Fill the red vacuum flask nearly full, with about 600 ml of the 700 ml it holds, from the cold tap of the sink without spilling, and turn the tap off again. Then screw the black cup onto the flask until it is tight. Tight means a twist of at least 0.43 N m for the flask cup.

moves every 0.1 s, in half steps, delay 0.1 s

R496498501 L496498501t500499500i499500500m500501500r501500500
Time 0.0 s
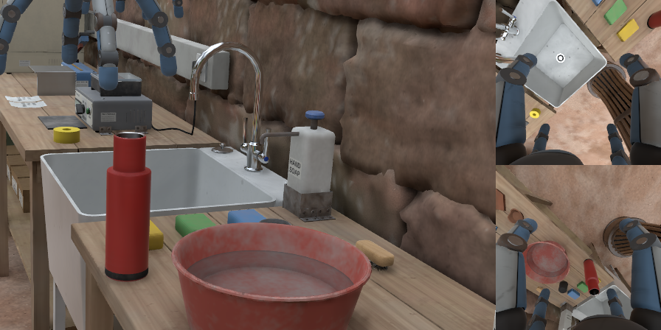C514 R453527480500600500458500591195t500390679i609500679m500609679r391500679e456462583 L438519668500600500542500409196t500610679i610500679m500390679r390500679e373468747

Rt500506500i494500500m500494500r506500500 L499504490497498500500t500494500i494500500m500506500r506500500
Rt500512500i489500500m500489500r511500500 L502512476496494499500t500488500i488500500m500512500r512500500
Rt500511500i489500500m500489500r511500500 L504524455493488498500t500489500i488500500m500512500r512500500
Rt500508500i489500500m500489500r511500500 L504536435487484498500t500492500i489500500m500511500r511500500
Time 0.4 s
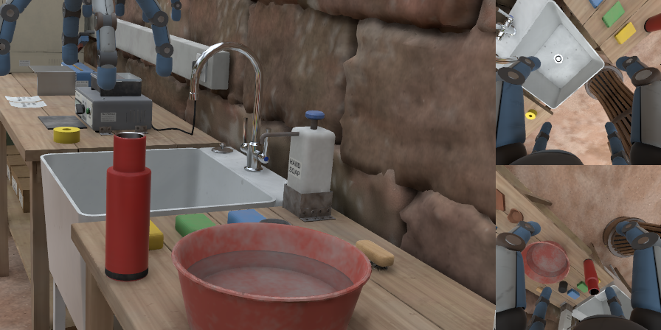C514 R453527480500600500458500591178t500401679i599500679m500599679r401500679e456462583 L439522662500600497547497412177t500598679i598500679m500402679r402500679e376470745

Rt500505500i489500500m500489500r511500500 L504552421480480494500t500495500i496500500m500504500r504500500
Rt500505500i489500500m500489500r511500500 L502564412475478488500t500495500i496500500m500504500r504500500
Rt500506500i489500500m500489500r511500500 L497572411469478485500t500499500i499500500m500501500r501500500
Rt500507500i489500500m500489500r511500500 L495576411466480482500t500498501i487500501m500513501r513500501
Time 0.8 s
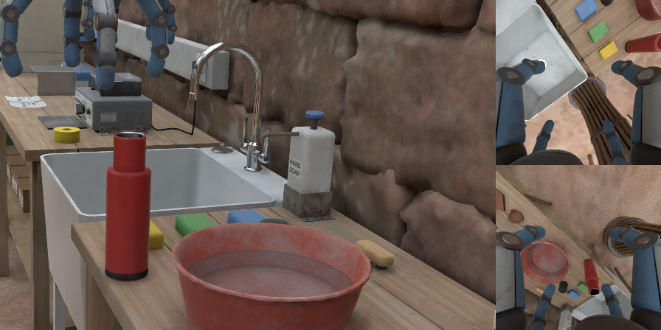C514 R453527480500600500458500591157t500409679i586500679m500586679r414500679e456462583 L441536642509598480559479422166t500592679i593500679m500407679r407500679e379482743

Rt500508500i489500500m500489500r511500500 L493578412465482481500t500501500i498500500m500502500r502500500e493610510
Rt500508500i489500500m500489500r511500500 L492578414462482481500t500498500i497500500m500503500r502500500e487622504
Rt500509500i489500500m500489500r511500500 L492580414459484481500t500488500i486500500m500514500r514500500e477632502
Rt500509500i489500500m500489500r511500500 L493580412458486479500t500498499i502500499m500498499r498500499e468640498
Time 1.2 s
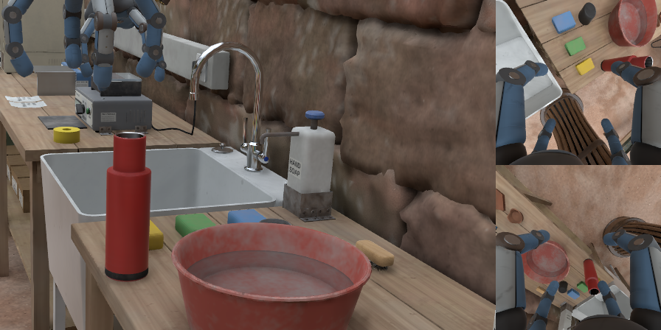C514 R453527480500600500458500591133t500419679i572500679m500572679r428500679e456462583 L441553622525587457564452441154t500589680i585500680m500415680r415500680e377507744

Rt500509500i488500500m500488500r512500500 L493578415459486481500t500501499e466630491
Rt500509500i488500500m500488500r512500500 L494568425462488484500e461624485
Rt500510500i488500500m500488500r512500500 L496564429464490485500i504500500m500496500r496500500e452636476
Rt500511500i487500500m500487500r513500500 L496562429464492485500
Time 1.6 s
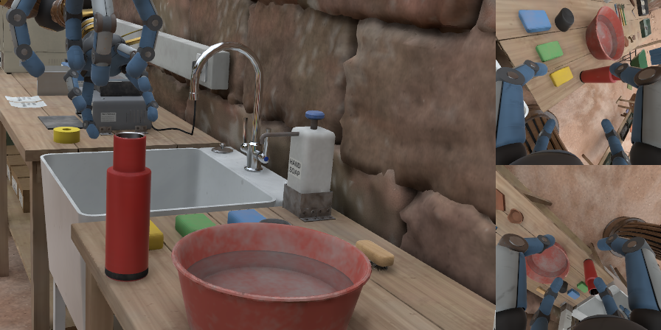C514 R453527480500600500458500591107t500431679i558500679m500558679r442500679e456462583 L441569603539568438562431463160t500590679i589500679m500411679r411500679e370535740

Rt500512500i487500500m500487500r513500500 L499560429463492488500
Rt500513500i487500500m500487500r513500500 L503558428462492489500
Rt500513499i494500499m500494499r506500499 L506560422458494491500
Rt500513499i494500499m500494499r506500499 L509560420456494492500e439604428
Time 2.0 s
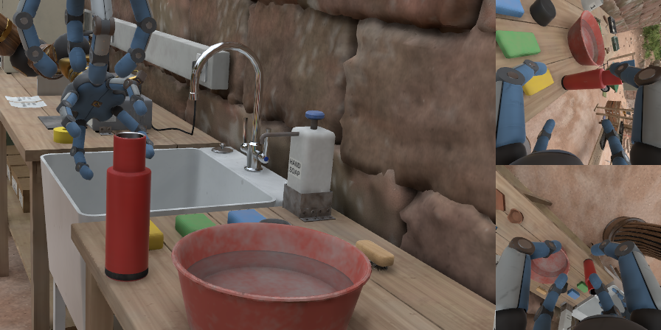C514 R453527480500600500458500591077t500447679i544500679m500544679r456500679e456462583 L442582585547544423558419488160t500590679i590500679m500410679r410500679e356564728

Rt500513500i496500500m500496500r504500500 L514554420456494495500
Rt500502499i493500498m500493498r507500498 L516546421456496501500
Rt500500501i499500500m500499500r501500500 L518538430460498505500
Rt500501500i499500500m500499500r501500500 L521528441467498506500
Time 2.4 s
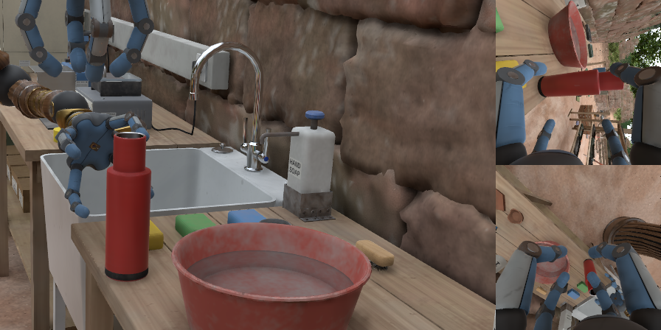C514 R453527480500600500458500591063t500455679i538500678m500538678r462500678e456462583 L446591567548519414559420516160t500590679i590500679m500410679r410500679e353576713

Rt500510498i490500497m500490497r510500497 L521516452474498508500
Rt500503500i501500501m500501501r499500501 L518510461477498508500
Rt500501500i503500501m500503501r497500501 L513504473484498507500
L507500485490500504500
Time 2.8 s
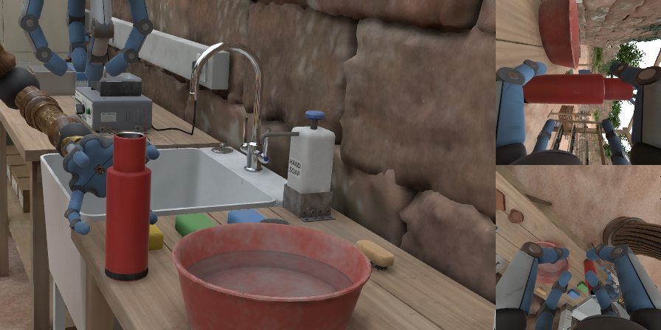C514 R453527480500600500458500591057t500460678i537500678m500537678r463500678e456462583 L451594558548507413563428529160t500590679i590500679m500410679r410500679e360575706

L503498494
L499498499
L499498501500498500500
hold
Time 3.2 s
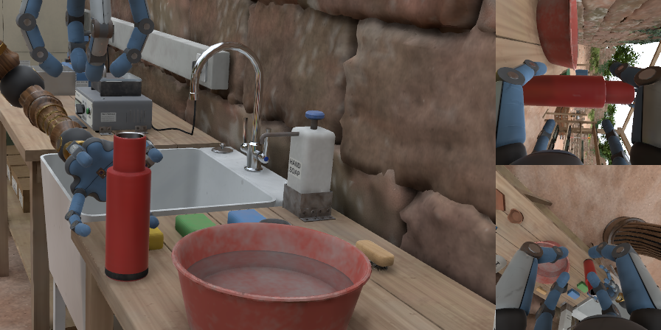C514 R453527480500600500458500591060t500460678i540500679m500540679r460500679e456462583 L452594557548506413564429531160t500590679i590500679m500410679r410500679e361575705

hold
hold
hold
R496496501 L493498501
R494496503
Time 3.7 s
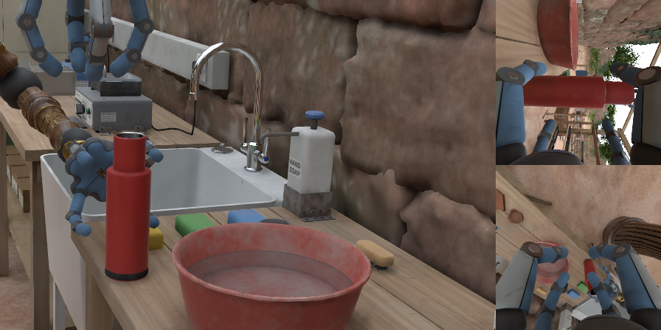C514 R453527480500600500458500591060t500460678i540500679m500540679r460500679e456462583 L451594557548506413564429531160t500590679i590500679m500410679r410500679e361575705

L494498500
hold
hold
R503502517501500499500i499500500m500499500r501500500 L506500486t500496500i499500500m500501500r501500500
R506508538504498496500t500506500i495500500m500495500r505500500 L515500469t500492500i495500500m500505500r505500500
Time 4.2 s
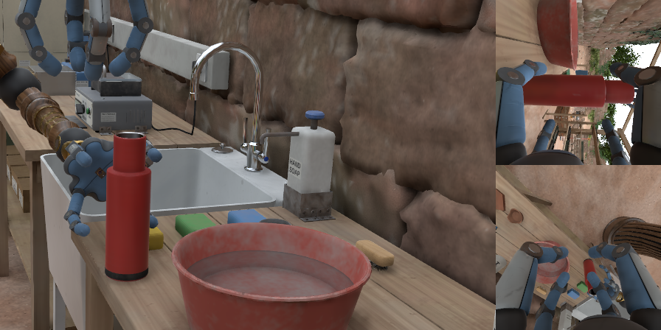C514 R453527480500600500458500591060t500460678i540500679m500540679r460500679e455462584 L451594556549506413564429531160t500589679i590500679m500410679r410500679e361575704

R513514560506496494500t500509500 L521502455t500494500
R517518578509496495500t500504500i495500500m500495500r505500500 L526502447t500498500i495500500m500505500r505500500
R522522598511498495500t500504500i495500500m500495500r505500500 L528502445i495500500m500505500r505500500
R526522608511498495500t500501500i497500499m500497499r503500499 L528502448i495500500m500505500r505500500
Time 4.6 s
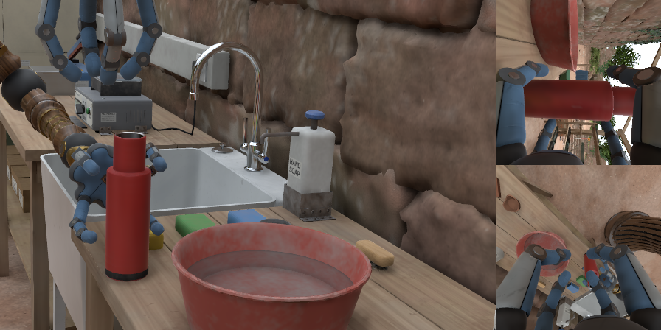C514 R457531495504600506456497590048t500467679i535500679m500535679r465500679e451462597 L457595545548506412564430531149t500583679i585500679m500415679r415500679e369574692

R526522611511496495500t500509497i488500495m500488495r512500495 L523502455t500498500i495500500m500505500r505500500
R528524612510496493500t500501499i497500499m500497499r503500499 L518500464t500497500i495500500m500505500r505500500
R528524612511498492500t500506497i490500496m500490496r510500496 L513500473t500496500i495500500m500505500r505500500
R526522611513498493500t500497502i504500503m500504503r496500503e458512569 L509500483t500496500i495500500m500505500r505500500
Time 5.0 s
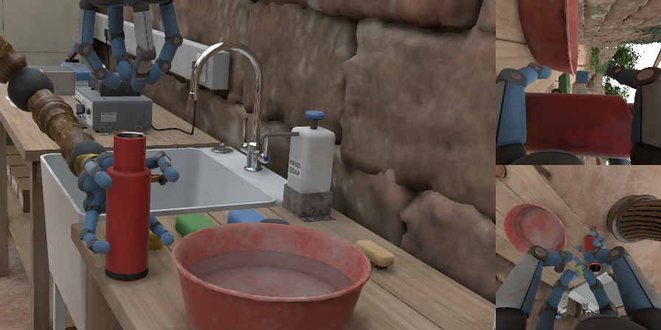C514 R464537521508599513453492588035t500472677i527500676m500527676r473500676e441462616 L463595536548505412564430531141t500581679i579500679m500421679r421500679e374572683

R528522609511496495500t500501500i499500500m500499500r501500500 L500498492t500497500i495500500m500505500r505500500
R529524611511496495500t500505498i494500497m500494497r506500497 L499498499t500497500i495500500m500505500r505500500
R529524611513498493500t500498502i504500502m500504502r496500502 Lt500497500i495500500m500505500r505500500
R529524611511498492500t500496502i506500503m500506503r494500503 Lt500496500i495500500m500505500r505500500
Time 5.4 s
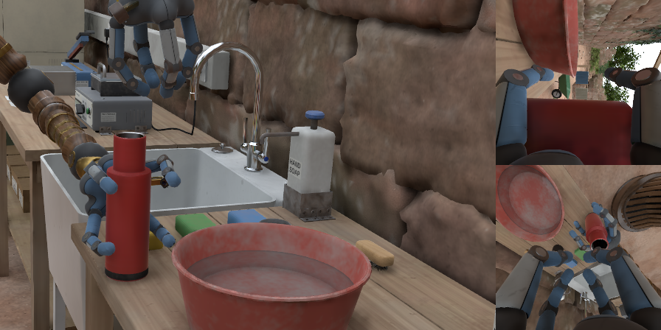C514 R471543546512597522451487586028t500475676i523500675m500523675r477500675e430464631 L464596534548506413564429531131t500577679i573500679m500427679r427500679e374572682

R529524611510498493500 Lt500495500i495500500m500505500r505500500
R528524609511498495500 Lt500495500i495500500m500505500r505500500
R528524609511498495500 Lt500495500i495500500m500505500r505500500
R529522611511498492500 Lt500495500i495500500m500505500r505500500
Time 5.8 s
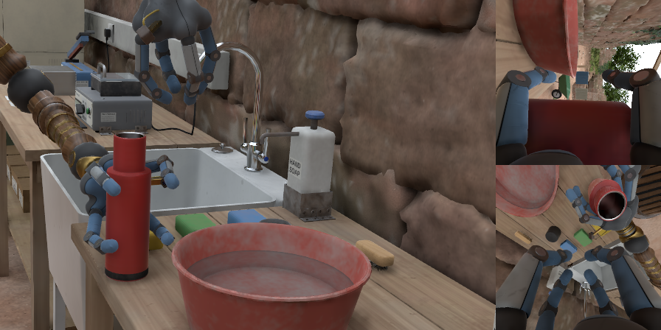C514 R478549571515594530449482584041t500470679i530500679m500530679r470500679e418465642 L464595534548506413564429531119t500571679i567500679m500433679r433500679e374572682

R529524611511496492500 Lt500495500i495500500m500505500r505500500
R528524609510496493500 Lt500495500i495500500m500505500r505500500
R528524609510498493500 Lt500495500i495500500m500505500r505500500
R529524611510498493500 Lt500495500i495500500m500505500r505500500
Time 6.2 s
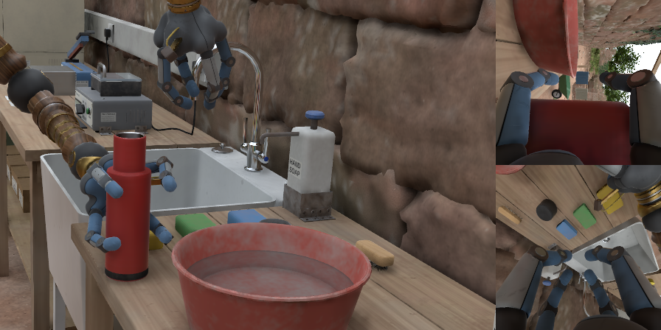C514 R485554596519591537446478581041t500470679i531500679m500531679r469500679e407467650 L464596534548506413564429531107t500565679i561500679m500439679r438500679e374572682

R529526611510498493500 Lt500495500i495500500m500505500r505500500
R529526611511498492500 Lt500495500i495500500m500505500r505500500
R530526609511498492500 Lt500495500i495500500m500505500r505500500
R530524609510498493500e477526517 Lt500495500i495500500m500505500r505500500
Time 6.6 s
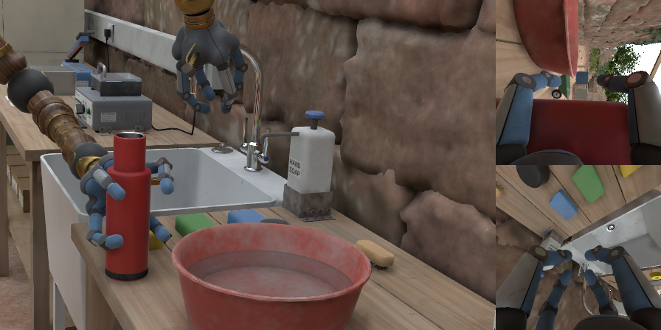C514 R492560621522587545444474578041t500470679i531500679m500531679r469500679e399469654 L464596534548506413564429531095t500559679i556500679m500444679r444500679e374572682

R529526608510498493500 Lt500495500i495500500m500505500r505500500
R530526609510498493500 Lt500495500i495500500m500505500r505500500
R532526608509500492500 Lt500496500i495500500m500505500r505500500
R531528607509500492500 Lt500496500i495500500m500505500r505500500
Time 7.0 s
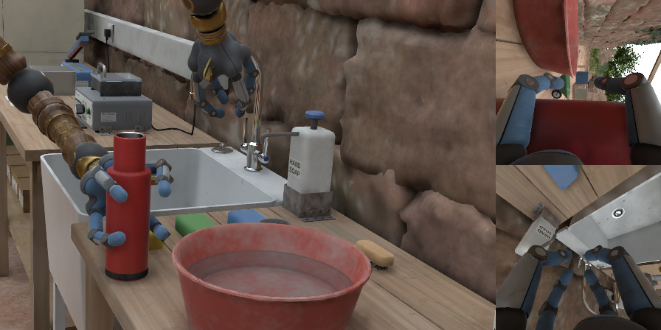C514 R500567646524582551441470575041t500470679i531500679m500531679r469500679e395474657 L464595534548506413564429531083t500552679i550500679m500450679r450500679e374572682

R529528608511498492500 Lt500496500i495500500m500505500r505500500
R530528609511498492500 Lt500496500i495500500m500505500r505500500
R532528608510500493500 Lt500496500i495500500m500505500r505500500
R532528605510500493500 Lt500496500i495500500m500505500r505500500
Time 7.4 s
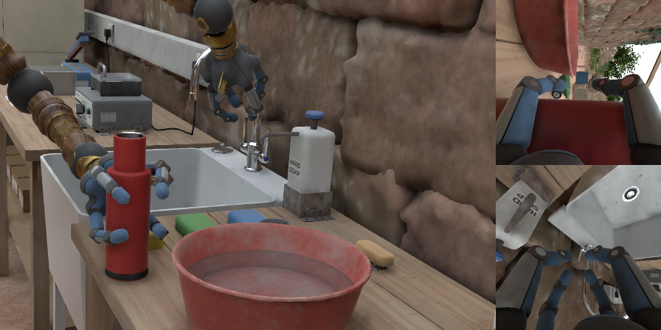C514 R507573672527577558439467572041t500470679i531500679m500531679r469500679e394480658 L464595534548506413564429531072t500547679i544500679m500456679r456500679e374573682

R531530604509498492500 Lt500496500i495500500m500505500r505500500
R531530601509498492500 Lt500496500i495500500m500505500r505500500
R528530595507500493500 Lt500496500i495500500m500505500r505500500
R525528584509500495500 Lt500496500i495500500m500505500r505500500
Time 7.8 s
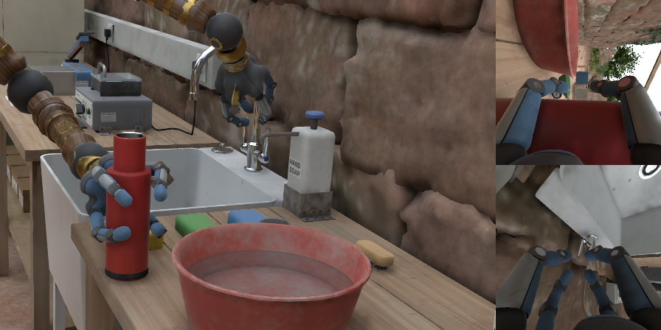C514 R513580696529572563437465569041t500470679i531500679m500531679r469500679e397489658 L464595534548506413564429531061t500542679i538500679m500462679r462500679e374573682

R523526570506500494500 Lt500496500i495500500m500505500r505500500
R519524560506500494500 Lt500496500i495500500m500505500r505500500
R515522550 Lt500496501i499500500m500505500r505500500
R512520536503500497500 Lt500496501m500500499r500500499
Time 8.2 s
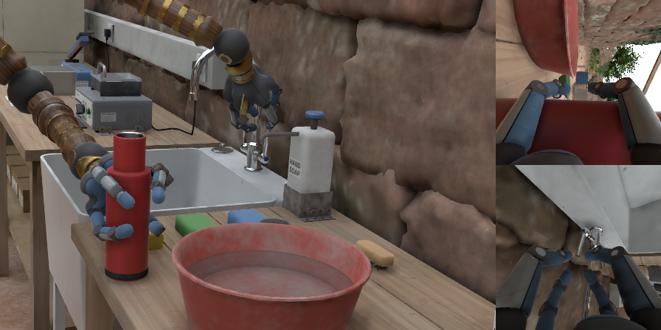C514 R518587712530569566435464567041t500470679i531500679m500531679r469500679e401496656 L464596534548506413564429531050t500537679i533500679m500468679r467500679e374573682

R508516523 Lt500495500m500499500r499500500
R507510513 Lt500494500
R504504504 Lt500494499
Lt500499500i499500500m500501500r501500500
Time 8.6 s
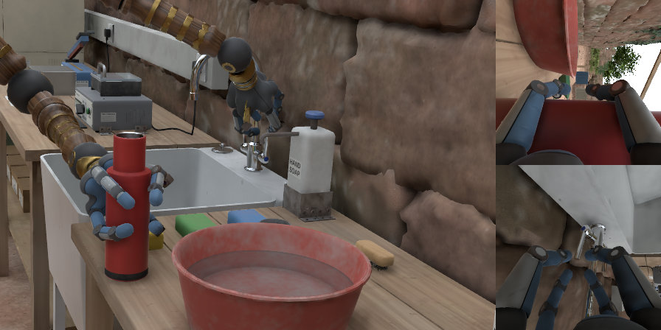C514 R520590718531568567435464567041t500470679i531500679m500531679r469500679e403499654 L464595534549505413564429531045t500531679i534500679m500467679r467500679e374573682

Lt500493496i486500494m500514494r514500494
Lt500485492i474500487m500526487r526500487
Lt500479488i469499482m500531482r531500482
Lt500485492i478498488m502522488r520501489
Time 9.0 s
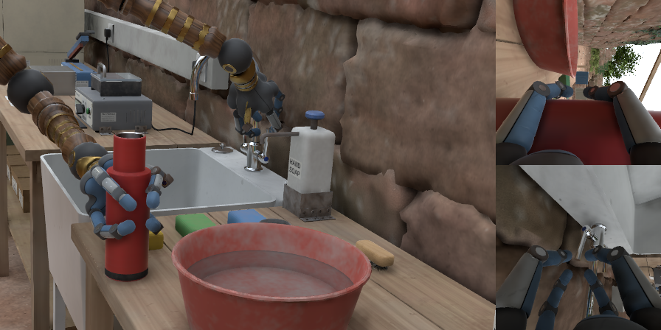C514 R520590717531568567435464567041t500470679i531500679m500531679r469500679e403499654 L464596534548505413564429531023t500522674i521502673m498480673r481498672e374573682

R499498496 Li485497493m504516492r512504495
R499498496 L497496497i488496496m505514494r508505498
Lr509505496
Li486495494m506515493r511505495
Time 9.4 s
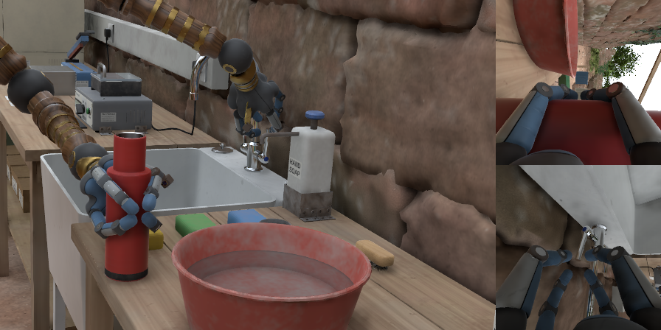C514 R520590717531568567435464567041t500470679i531500679m500531679r469500679e403499654 L464596534548505413564429531017t500519672i518503671m497482671r484498671e374572681

hold
Li485495493r510506496
L498492507501498501500
L500484523501494501500
L499476542500488500500i485494493m507515493r511507495e439546509
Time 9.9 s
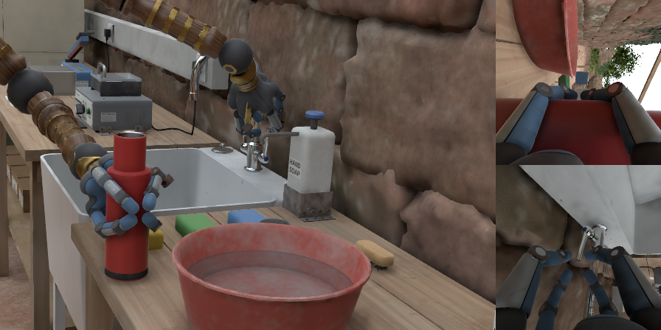C514 R520590717531568567435464567041t500470679i531500679m500531679r469500679e403499654 L464595535549506413564430532017t500519672i518502671m497482671r484498671e370576682

L500466558500484500500e414560503
L503460572501480499500e400566494
L504458585500476500500i485494493m508515493r510508495e394562485
L507458596500474500500e397552480
